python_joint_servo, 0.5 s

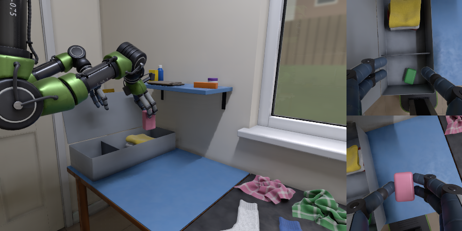R joints -3 -15 128 34 -78 99, 466 -153 298, 46 -7 -88, -21 -98 -3, 25, tips 0 -21 145, 12 21 147, -12 21 146. L joints -5 -11 127 39 -97 89, 440 124 292, 35 -1 -94, -16 -99 -5, 56, tips 0 37 145, 12 -36 146, -12 -36 146. Torso joints 803. Base. Camera -89 -759 467, 74 64 -22, 66 -76 1
right.servo_j([-0.054, -0.266, 2.242, 0.593, -1.353, 1.721])
right.gripper.move(0.025)
right.move_thumb(0.000, -0.021, 0.145)
right.move_index(0.012, 0.021, 0.147)
right.move_middle(-0.012, 0.021, 0.146)
left.servo_j([-0.084, -0.187, 2.210, 0.681, -1.700, 1.556])
left.gripper.move(0.056)
left.move_thumb(0.000, 0.037, 0.145)
left.move_index(0.012, -0.036, 0.146)
left.move_middle(-0.012, -0.036, 0.146)
torso.move(0.803)
base.move(0.000, 0.000, 0.000)

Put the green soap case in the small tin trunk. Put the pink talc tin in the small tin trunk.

right.servo_j([-0.214, -0.310, 2.214, 0.504, -1.216, 1.829])
right.gripper.move(0.010)
right.move_thumb(0.000, -0.007, 0.140)
right.move_index(0.012, 0.007, 0.142)
right.move_middle(-0.012, 0.008, 0.142)
left.servo_j([-0.072, 0.081, 2.274, 0.683, -1.787, 1.731])
left.gripper.move(0.054)
left.move_thumb(0.000, 0.035, 0.146)
left.move_index(0.012, -0.034, 0.146)
left.move_middle(-0.012, -0.035, 0.146)
